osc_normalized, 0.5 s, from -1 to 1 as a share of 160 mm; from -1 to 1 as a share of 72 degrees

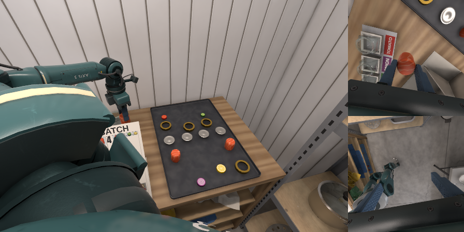R 113 -427 437, 0 0 -100, -34 -94 0, 110. L 256 599 174, 0 0 -100, -7 -100 0, 40. Base. Head 50 42. Camera 83 64 634, 48 57 -67, 77 -64 0

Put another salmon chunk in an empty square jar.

[0.000, 0.000, 0.000, 0.000, 0.000, 0.000, -1.00, -0.569, 0.456, 0.002, 0.000, 0.000, 0.000, 0.32, 0.000, 0.000, 0.000, 0.000, 0.000]
